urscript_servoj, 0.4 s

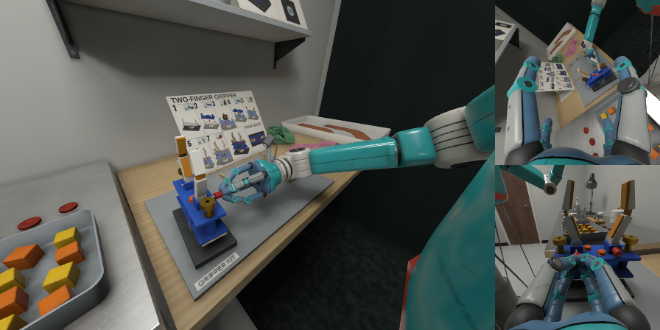R joints 10 55 -36 93 -27 55 -156, 374 -212 978, 16 99 -3, 69 -13 -71, 0, tips 0 -7 124, 7 0 125, 0 6 125, -7 0 124. L joints 51 42 -16 111 -75 77 -114, 418 93 1265, 1 -89 -46, -100 -1 0, 126, tips 0 73 123, 73 0 123, 0 -73 123, -73 0 123. Torso joints 561. Base. Head -42 28. Camera 144 -61 1184, 66 -59 -47, -67 -74 0
servoj([0.1725, 0.9524, -0.6321, 1.6303, -0.4740, 0.9659, -2.7245]) # right
rq_move(255) # right
set_thumb([0.000, -0.007, 0.124]) # right
set_index([0.007, 0.000, 0.125]) # right
set_middle([0.000, 0.006, 0.125]) # right
set_ring([-0.007, 0.000, 0.124]) # right
servoj([0.8906, 0.7399, -0.2728, 1.9401, -1.3136, 1.3372, -1.9877]) # left
rq_move(0) # left
set_thumb([0.000, 0.073, 0.123]) # left
set_index([0.073, 0.000, 0.123]) # left
set_middle([0.000, -0.073, 0.123]) # left
set_ring([-0.073, 0.000, 0.123]) # left
set_torso([0.561])
set_base([0.000, 0.000, 0.0000])
set_head([-0.7333, 0.4870])

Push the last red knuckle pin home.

servoj([0.1814, 0.9403, -0.6424, 1.6466, -0.4866, 0.9387, -2.7130]) # right
set_thumb([0.000, 0.013, 0.111]) # right
set_index([-0.022, 0.000, 0.104]) # right
set_middle([0.000, -0.022, 0.104]) # right
set_ring([0.019, 0.000, 0.105]) # right
